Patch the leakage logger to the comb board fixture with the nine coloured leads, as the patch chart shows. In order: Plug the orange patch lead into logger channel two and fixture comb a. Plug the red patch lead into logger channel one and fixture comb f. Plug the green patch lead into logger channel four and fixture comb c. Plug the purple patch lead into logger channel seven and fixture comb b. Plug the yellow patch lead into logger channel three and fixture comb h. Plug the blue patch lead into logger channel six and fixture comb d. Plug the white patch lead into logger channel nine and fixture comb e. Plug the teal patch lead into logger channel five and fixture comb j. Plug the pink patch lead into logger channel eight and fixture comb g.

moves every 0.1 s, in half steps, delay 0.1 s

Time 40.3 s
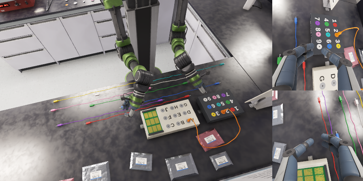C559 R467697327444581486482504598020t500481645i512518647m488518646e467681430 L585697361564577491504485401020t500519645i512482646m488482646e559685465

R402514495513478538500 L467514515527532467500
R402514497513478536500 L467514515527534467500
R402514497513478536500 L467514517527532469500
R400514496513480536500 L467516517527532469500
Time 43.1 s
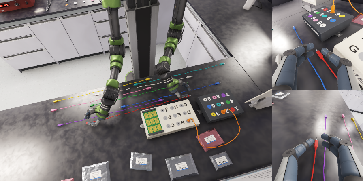C559 R411717322418553478461477589020t500481645i512518647m488518646e454684437 L568717368584552483467523408020t500519645i512482646m488482646e556687475

R494542498 L504542498502500500500
R494548498 L504546500
R496540500 L502540500
R498528502 L502528502
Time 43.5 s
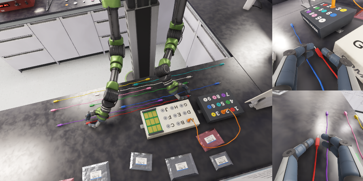C559 R410724322418553478462477589020t500481645i512518647m488518646e454684436 L569724367584552484468524408020t500519645i512482646m488482646e556687474

R500514502 L500516502
hold
hold
hold
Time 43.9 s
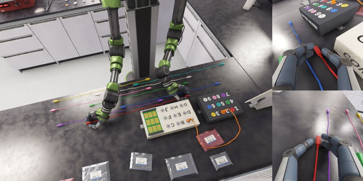C559 R410726322418552478462477589020t500481645i512518647m488518646e454684436 L568726367584552484467524408020t500519645i512482646m488482646e556686474

R500502502500500500500
Rt500500501
L500502502
Lt500501500
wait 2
R500502504500500500500t500505500i500495500m500495500 Lt500496500i500504500m500504500
hold
